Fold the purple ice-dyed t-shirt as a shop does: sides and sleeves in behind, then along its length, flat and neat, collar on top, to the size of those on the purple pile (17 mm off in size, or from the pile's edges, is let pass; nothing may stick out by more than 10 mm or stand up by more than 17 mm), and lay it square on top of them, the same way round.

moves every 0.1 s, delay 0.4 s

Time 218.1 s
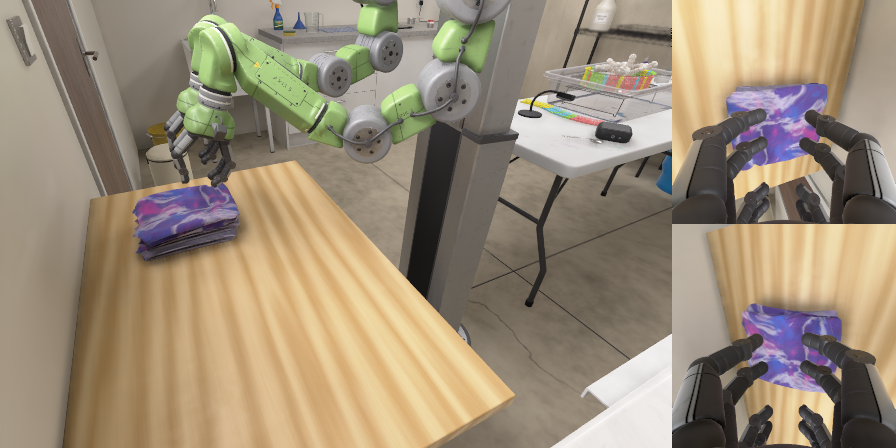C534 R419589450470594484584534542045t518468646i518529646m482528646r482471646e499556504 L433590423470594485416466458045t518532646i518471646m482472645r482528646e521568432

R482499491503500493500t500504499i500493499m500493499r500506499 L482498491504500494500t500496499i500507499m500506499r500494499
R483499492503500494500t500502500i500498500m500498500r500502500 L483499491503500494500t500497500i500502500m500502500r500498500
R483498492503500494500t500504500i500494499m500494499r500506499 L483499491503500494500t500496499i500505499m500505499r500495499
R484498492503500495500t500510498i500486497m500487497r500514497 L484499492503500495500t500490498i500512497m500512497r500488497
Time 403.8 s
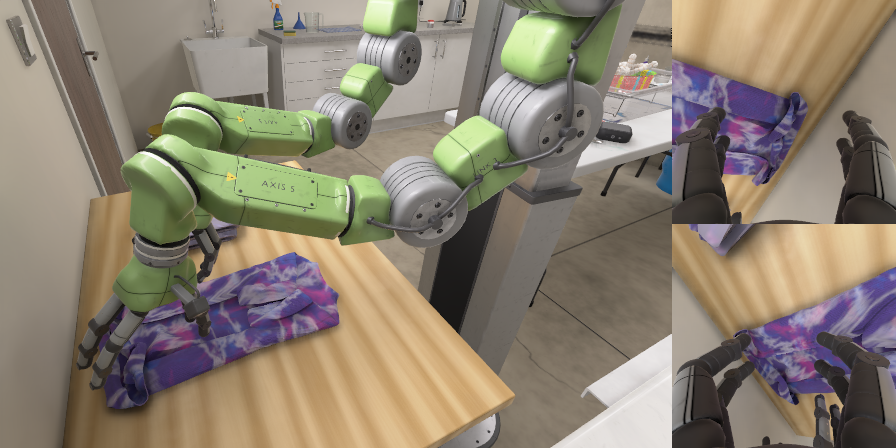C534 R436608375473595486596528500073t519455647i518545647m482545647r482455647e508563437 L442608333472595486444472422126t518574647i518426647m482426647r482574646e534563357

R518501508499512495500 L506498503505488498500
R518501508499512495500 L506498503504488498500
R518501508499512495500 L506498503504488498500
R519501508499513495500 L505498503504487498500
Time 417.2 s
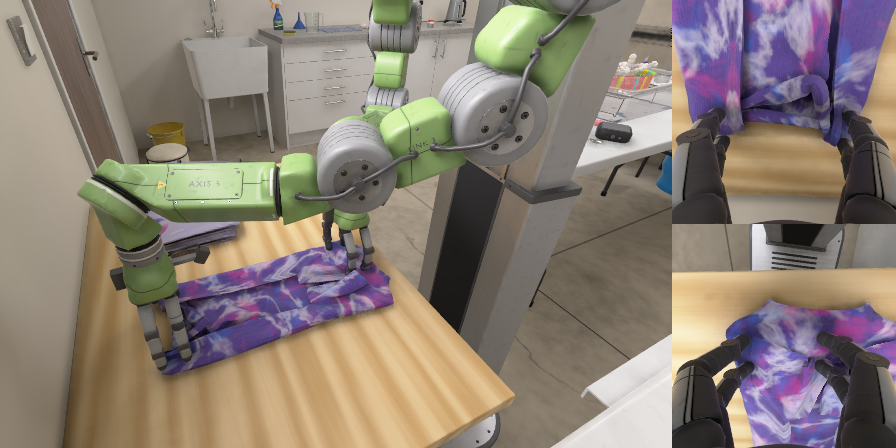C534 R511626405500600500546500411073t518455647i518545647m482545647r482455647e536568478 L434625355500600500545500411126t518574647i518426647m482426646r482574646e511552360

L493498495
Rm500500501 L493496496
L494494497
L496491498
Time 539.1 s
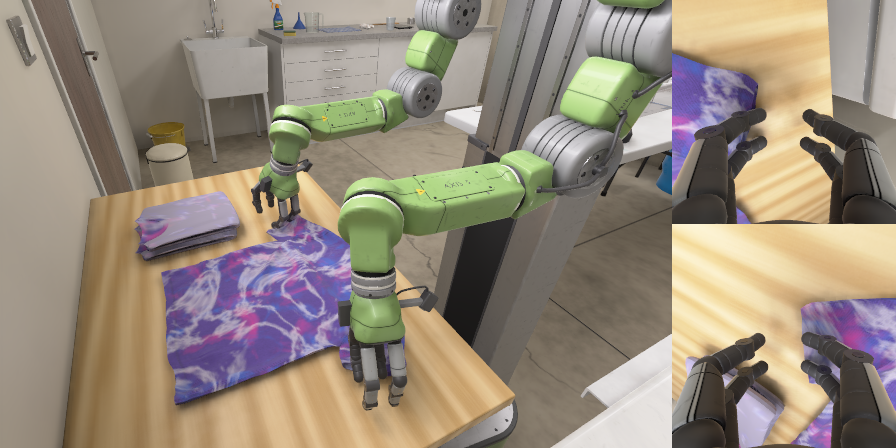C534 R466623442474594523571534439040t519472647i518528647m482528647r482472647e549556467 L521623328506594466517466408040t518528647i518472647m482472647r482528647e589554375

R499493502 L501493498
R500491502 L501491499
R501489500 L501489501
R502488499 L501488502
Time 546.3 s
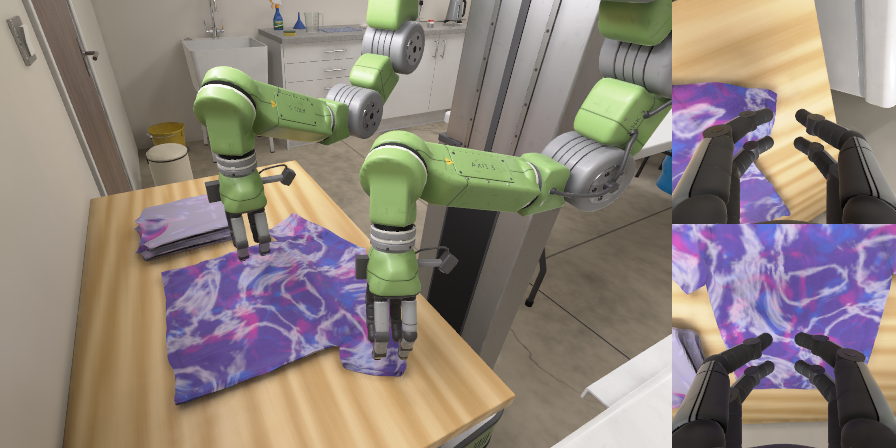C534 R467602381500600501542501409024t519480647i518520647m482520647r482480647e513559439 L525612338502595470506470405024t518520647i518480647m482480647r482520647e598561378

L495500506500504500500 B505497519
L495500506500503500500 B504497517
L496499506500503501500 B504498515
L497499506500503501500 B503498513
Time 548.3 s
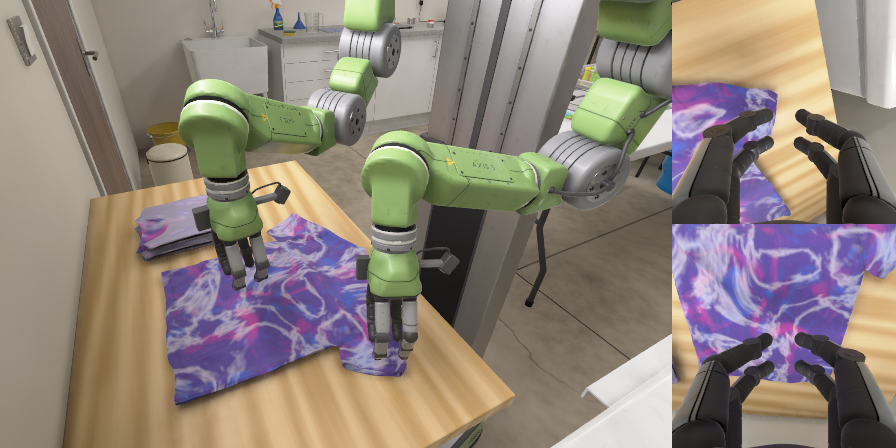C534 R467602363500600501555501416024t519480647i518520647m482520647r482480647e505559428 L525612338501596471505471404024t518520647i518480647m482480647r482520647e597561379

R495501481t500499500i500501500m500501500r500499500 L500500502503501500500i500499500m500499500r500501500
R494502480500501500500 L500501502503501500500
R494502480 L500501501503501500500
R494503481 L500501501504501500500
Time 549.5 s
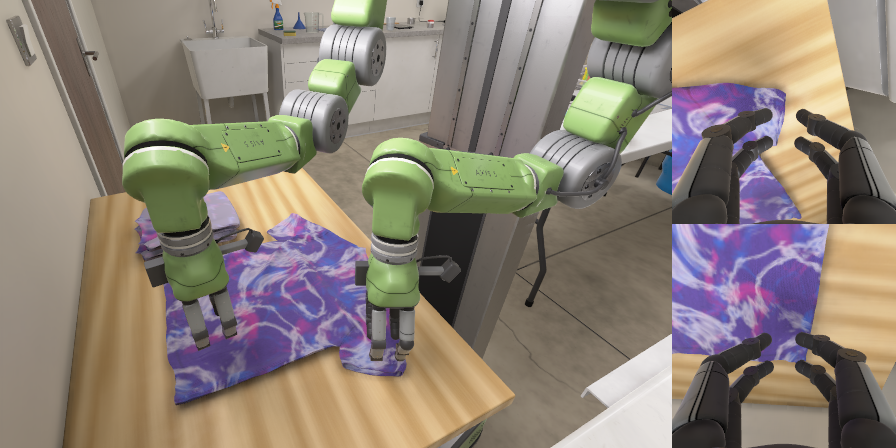C534 R460606339499600503551503414026t519479647i518521647m482521647r482479647e496554407 L524613339500599484501484401026t518521647i518479647m482479647r482521647e594561380

R497506490m500501500 L500502501503501500500
R498506491500501500500 L500503501503501500500
R498506491 L500503501504501500500
R498507493500501500500 L500503501504502500500
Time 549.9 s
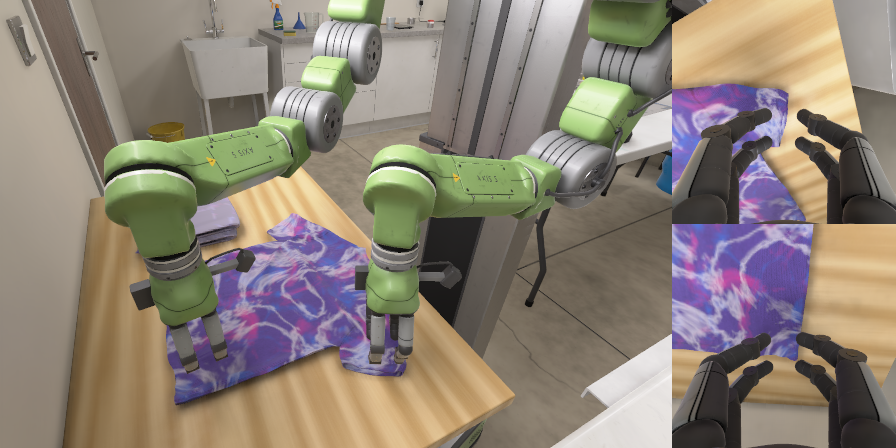C534 R459608333499600503550503414027t519478647i518522647m482521647r482478647e493551401 L524614340500600490499490400027t518522647i518478647m482478647r482522647e593561380

R498507495t500499500i500501500r500499500 L500502501503502500500t500501500m500499500
R498507496500501501500 L500503501503501500500
R499507497 L500503501503501500500
R500506497 L500502501
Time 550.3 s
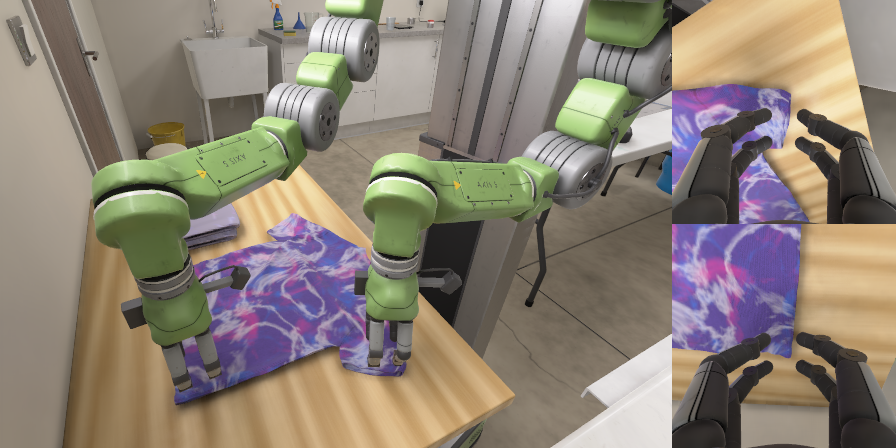C534 R458611329499600503549504413027t519478647i518522647m482522647r482478647e492548397 L524616340500600495497495400028t518522647i518478647m482478647r482522647e591562380

R500506498500501500500 L501502501502501500500
R500506499 L501502501503501500500
R500506500m500501500 L500502501i500499500r500501500
R500505500 L500502501502500500500
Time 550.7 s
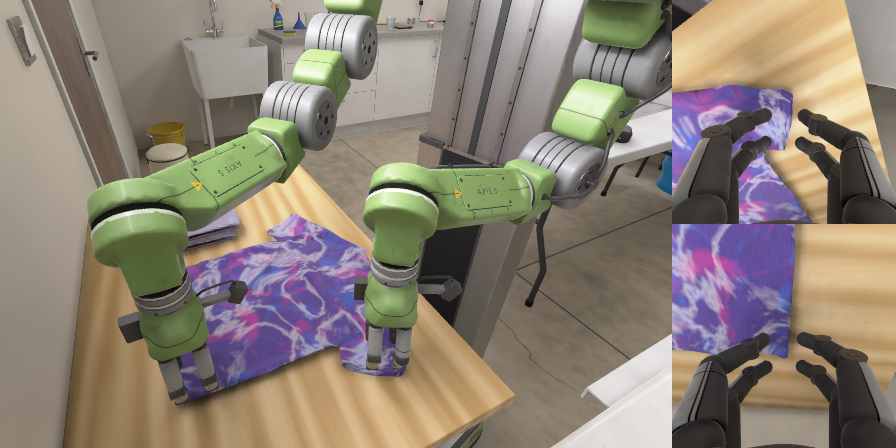C534 R457615327498600504548504412029t519477647i518523647m482522647r482478647e491547394 L524617340500600499495499400028t518523647i518478647m482478647r482522647e590562380

R500504501 L500502501
L501501501501501500500
L501500501
L501499501500500500500
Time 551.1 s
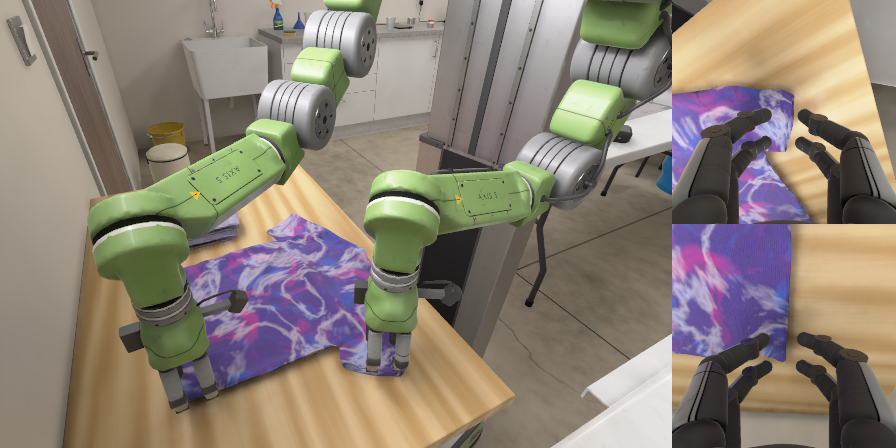C534 R457617326498600504547504412029t519477647i518523647m482522647r482477647e490546393 L524618340500600503495503400029t518523647i518478647m482478647r482522647e589562379

L500499501
R500500501500501500500
hold
hold
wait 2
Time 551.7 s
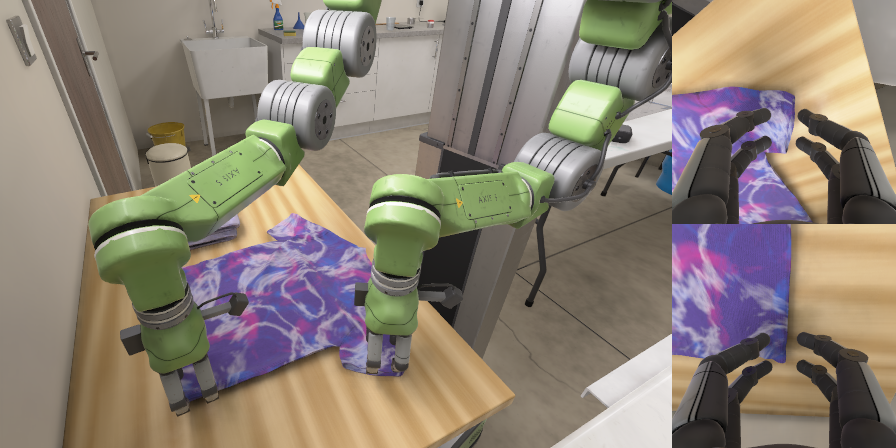C534 R457618326498600504547504412029t519477647i518523647m482523647r482477647e490546393 L524619340500600504494504400029t518523647i518477647m482478647r482523647e589562379

R501498502
L500499502
hold
R500499501
hold
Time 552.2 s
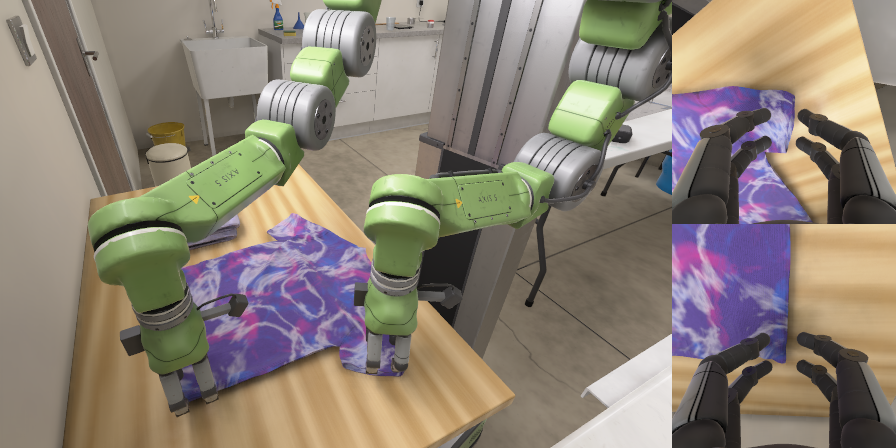C534 R457619326498600504546504411029t519477647i518523647m482523647r482477647e490546393 L524619340500600504494504400029t518523647i518477647m482478647r482523647e589562379

hold
R501501502 L501501501
R501502503 L501502501
R501503503500501500500 L500504501
R500504503499502500500 L500504501
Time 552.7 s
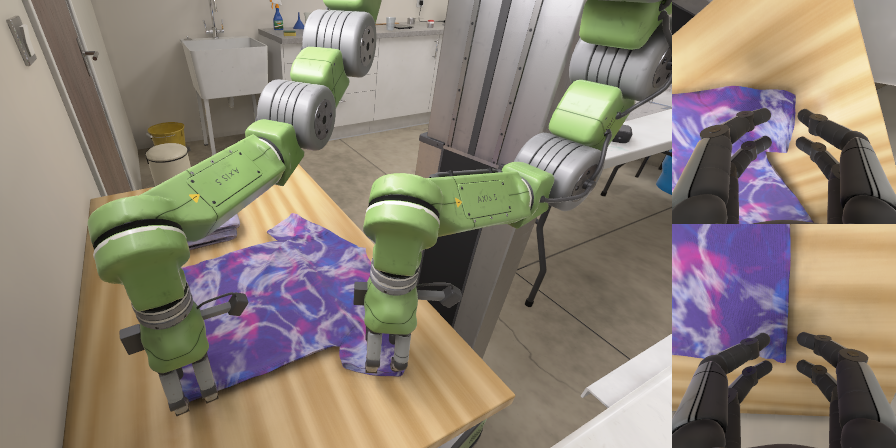C534 R457618326498600504546504411029t519477647i518523647m482523647r482477647e490546393 L524619340500600504494504400029t518523647i518477647m482478647r482523647e589562379

R500505503 L500505501
R500505504500502500500 L501505500
R500505503 L501505501
R501505503500502501500 L501505501
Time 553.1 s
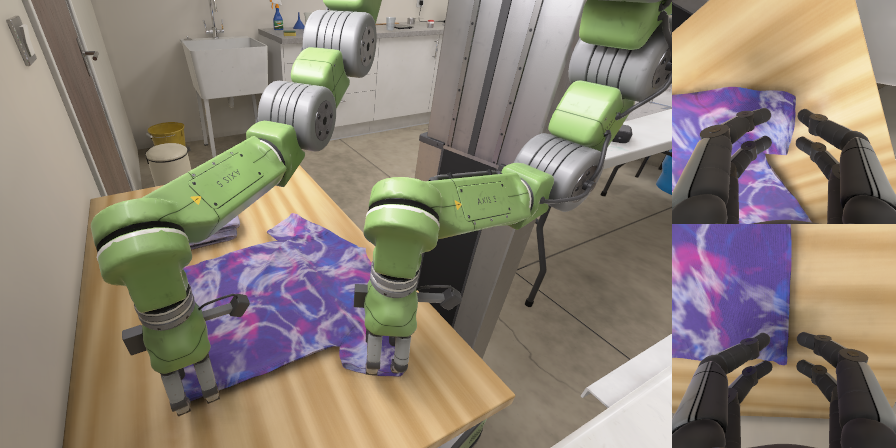C534 R457619326498600504545504411029t519477647i518523647m482523647r482477647e490547393 L524620340500600504494504400029t518523647i518477647m482478647r482523647e589562379

R501505504 L500505501
R501504504500501500500 L500505501
R500503503500501500500 L500504501
R500503502500501500500 L500503501
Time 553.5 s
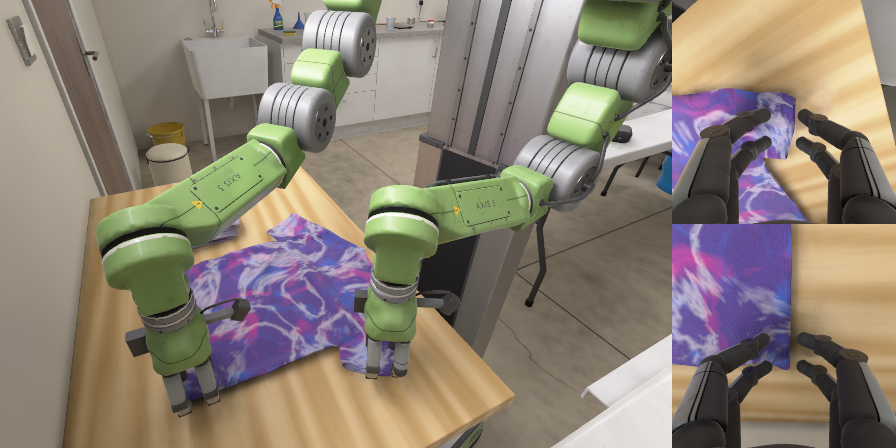C534 R457622327498600504543504410029t519477647i518523647m482523647r482477647e490548394 L524622340500600504494504400029t518523647i518477647m482478647r482523647e589563379

R500503501500501500500 L501502501
R500502501 L501503501
R501502501 L501503501
R501503502 L500502501
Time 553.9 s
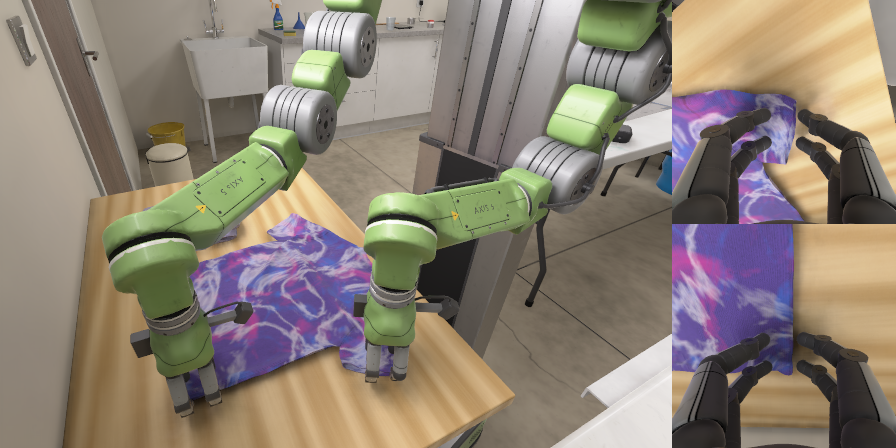C534 R457624328498600504542505409029t519477647i518523647m482523647r482477647e491549395 L524624340500600504494504400029t518523647i518477647m482478647r482523647e589564379

R501503501 L500502501
R500502501 L500502501
L500502501
hold
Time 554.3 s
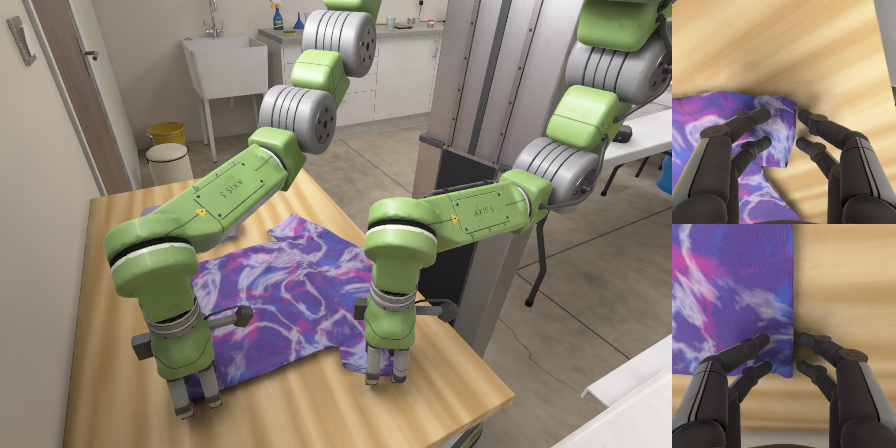C534 R457625328498600504541505409029t519477647i518523647m482523647r482477647e491549394 L524626340500600504494504400029t518523647i518477647m482478647r482523647e589564380

hold
R500500502t500502500i500498500m500499500r500502500 L501500502t500499500i500501500m500501500r500499500
R500500503t500503500i500497500m500497500r500503500 Lt500493498i500509497m500509497r500491497
R499499503t500506498i500492498m500492498r500508498 L501500503t500485494i500521492m500521492r500479492
R499499503t500514495i500480493m500480493r500520493 L500500503t500477490i500532485m500531485r500468485
R500499503t500522490i500469485m500469485r500531485 L500499503t500476488i500533482m500532482r500468482
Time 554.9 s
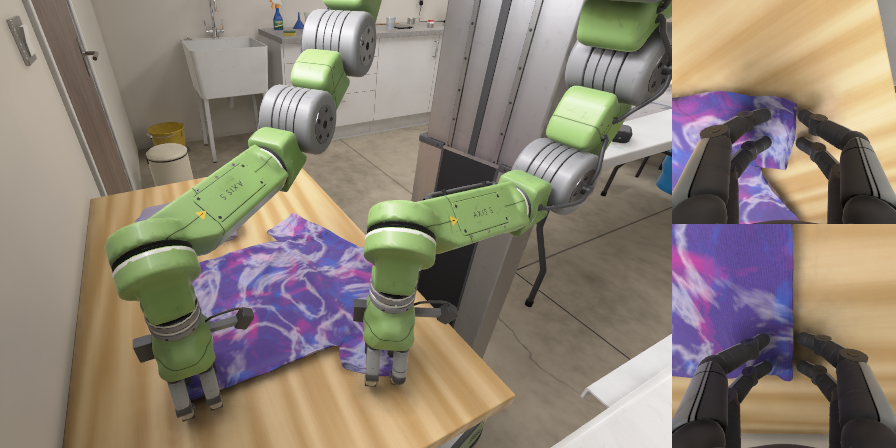C534 R457626328498600504541505409029t519477647i518523647m482523647r482477647e490548394 L524626340500600504494504400029t518523647i518477647m482478647r482523647e589564380

R500500504t500523489i500469483m500469483r500531483 L500499503t500484493i500521489m500521489r500479489
Rt500515493i500479489m500478489r500522488 L501499503t500487494i500517492m500517492r500483492
R499499503t500512495i500483492m500483492r500518492 L501499503t500489496i500513495m500514495r500486495
Rt500509497i500487494m500486494r500514494 Lt500492497i500510496m500510496r500489496
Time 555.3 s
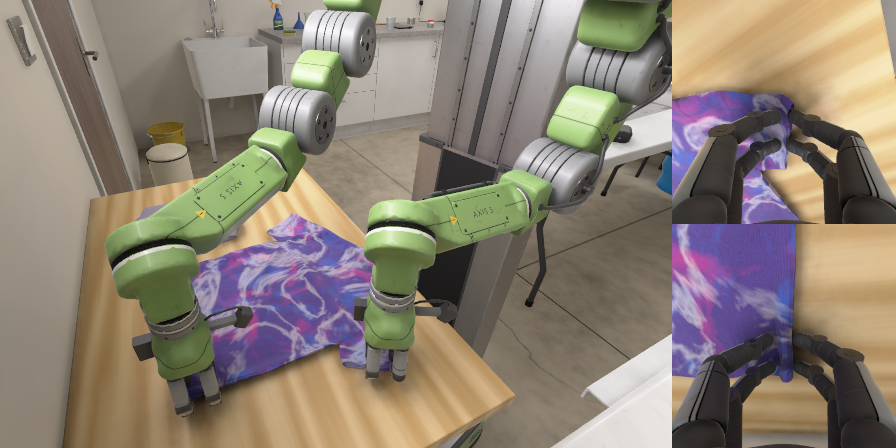C534 R456626329498600504541505409015t519484645i518515645m482515645r482485645e490549395 L524627341500600504494504400000t518509642i518494641m482494640r482506640e589564380

Rt500507498i500490496m500489496r500511496 Lt500495499i500505499m500506499r500494499
Rt500504499i500494498m500493498r500507498 Lt500497500i500501500m500503500r500497500
Rt500502500i500497500m500496500r500504500 L500500501t500499500i500499501m500500501r500500501
Rt500500501i500499500m500499500r500502500 Lt500500501i500498502m500500501r500501501
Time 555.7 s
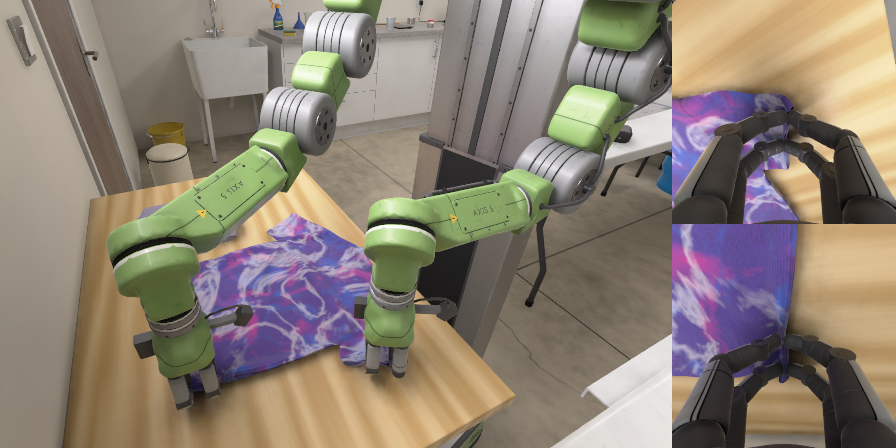C534 R456626330498600504541505409000t519491643i518507642m482508642r482492643e491550396 L524627341500600504494504400000t518509643i518496641m482495641r482505642e590564380

Rt500500501i500501501m500500501r500500501 Li500497502m500499501r500501501
Rt500500501m500500501r500499501 Lt500501501i500497502m500498501r500502501
Rt500499501i500502502m500501501 Lm500498501r500502501
Li500498501
Lt500501501i500498501m500498501r500502501
Rm500501501r500499501 Li500498501
Ri500501500 Lr500502501
hold
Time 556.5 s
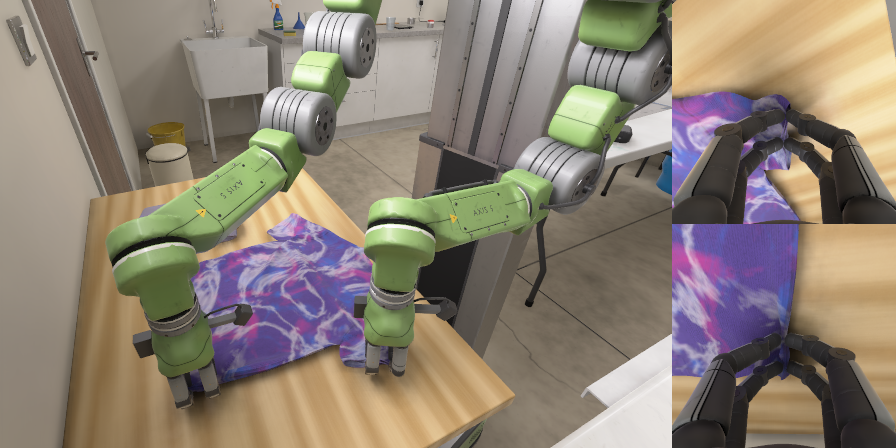C534 R456626330498600504541505409004t519490646i518510645m482510645r482491645e490550396 L524627342500600504494504400001t518509645i518492645m482491645r482509645e590564380

R500499503m500501500r500499500 L500499503t500501500i500498501m500499501
R499499504t500501501i500499501m500499501r500501501 L500499504t500498500i500500501m500500501r500499501
R499499504t500503501i500497501m500496501r500504501 L501499504t500496500i500503501m500503501r500496501
R499499504t500504500m500496500 L501500504
Rt500505500i500495500m500494500r500505500 Lt500496500i500505500m500504500r500495500
Rt500505499i500494499m500493499r500506499 Lt500495500i500505500m500505500r500494499
R501499501t500506500i500493499r500507499 L500499501i500505500m500505500r500494499
